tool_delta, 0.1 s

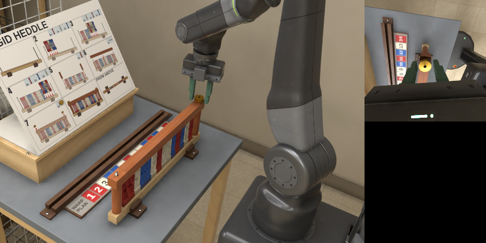R 109 628 1017, 0 100 0, 95 0 -31, 36. Base. Camera 801, 5 58 81, 100 -9 0

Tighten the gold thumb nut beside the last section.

R500500499500500450500 B500500500
